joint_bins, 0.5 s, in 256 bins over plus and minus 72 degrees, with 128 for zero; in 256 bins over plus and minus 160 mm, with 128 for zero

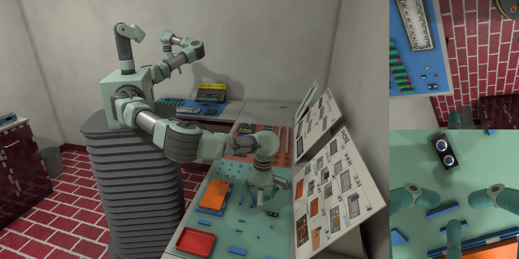R joints 89 59 -105 86 -115 88 -10, 507 -415 845, -1 1 -100, -98 -21 1, 34, tips 0 -25 133, 22 13 132, -22 13 132. L joints 109 24 63 108 22 128 86, 164 587 1122, 0 0 -100, 0 -100 0, 142, tips 0 82 147, 71 -41 147, -71 -41 147. Torso joints 349. Base. Camera 281 -1075 1450, 2 91 -42, 100 -4 -6

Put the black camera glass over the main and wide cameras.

124 121 129 109 132 126 121 63 128 128 128 128 128 128 128 128 128 128 128 128 128 128 128 128 255 128 128 128 128 128 128 128 128 128 128 128 128 128
